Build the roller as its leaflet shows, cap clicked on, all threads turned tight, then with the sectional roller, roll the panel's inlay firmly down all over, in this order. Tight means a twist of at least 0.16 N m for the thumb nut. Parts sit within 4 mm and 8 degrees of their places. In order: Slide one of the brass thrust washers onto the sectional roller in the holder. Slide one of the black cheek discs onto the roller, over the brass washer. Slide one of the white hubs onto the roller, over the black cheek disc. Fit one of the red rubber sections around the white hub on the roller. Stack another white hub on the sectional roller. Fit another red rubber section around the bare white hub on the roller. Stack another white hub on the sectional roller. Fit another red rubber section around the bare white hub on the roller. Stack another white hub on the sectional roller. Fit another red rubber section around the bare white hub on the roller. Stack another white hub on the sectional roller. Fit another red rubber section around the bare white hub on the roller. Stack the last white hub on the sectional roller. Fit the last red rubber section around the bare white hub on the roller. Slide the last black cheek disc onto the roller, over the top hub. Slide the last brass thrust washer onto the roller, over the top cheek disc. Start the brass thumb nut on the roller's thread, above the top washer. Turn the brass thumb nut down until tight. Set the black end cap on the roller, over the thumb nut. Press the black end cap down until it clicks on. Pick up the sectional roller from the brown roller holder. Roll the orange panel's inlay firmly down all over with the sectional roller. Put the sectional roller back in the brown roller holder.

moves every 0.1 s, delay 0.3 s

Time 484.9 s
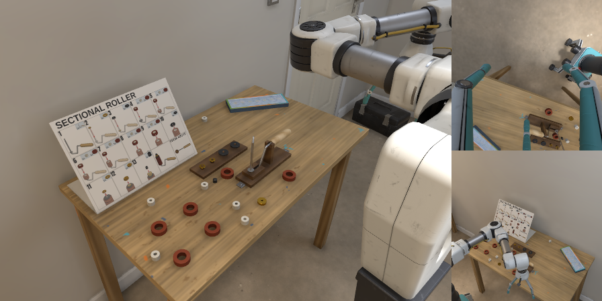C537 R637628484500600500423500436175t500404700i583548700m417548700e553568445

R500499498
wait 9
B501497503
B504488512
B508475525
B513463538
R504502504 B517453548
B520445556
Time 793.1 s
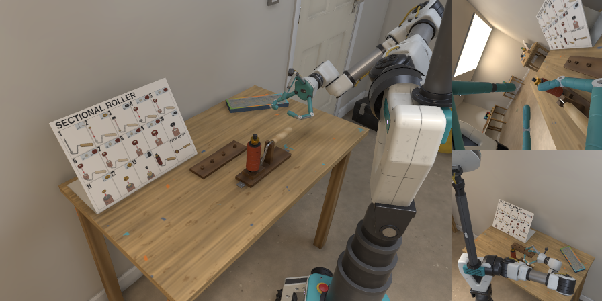C537 R546639497433513427510599509047t500470667i526515668m474515668e669577540

R500500499
hold
hold
hold
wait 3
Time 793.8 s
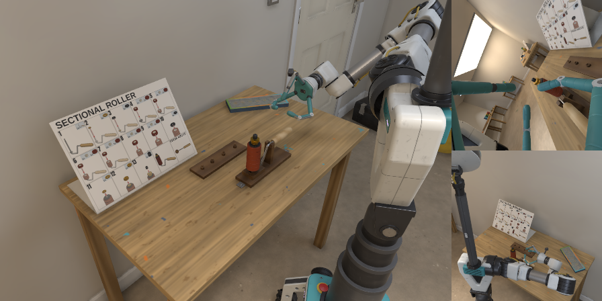C537 R546639497433513427510599508047t500470667i526515668m474515668e669577540

hold
hold
hold
hold
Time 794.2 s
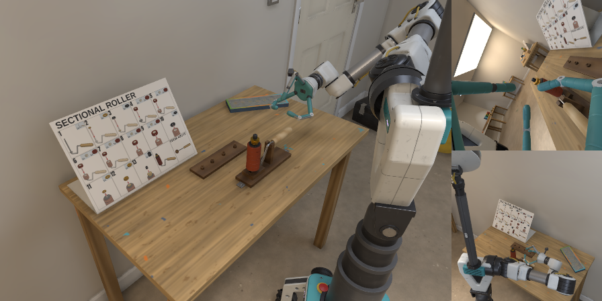C537 R546639497433513427510599508047t500470667i526515668m474515668e669577540

hold
hold
hold
hold
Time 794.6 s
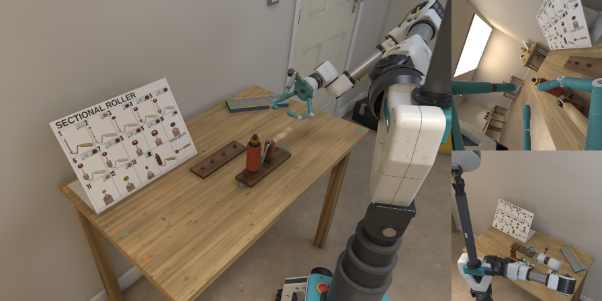C537 R546639497433513427510599508047t500470667i526515668m474515668e669577540

done
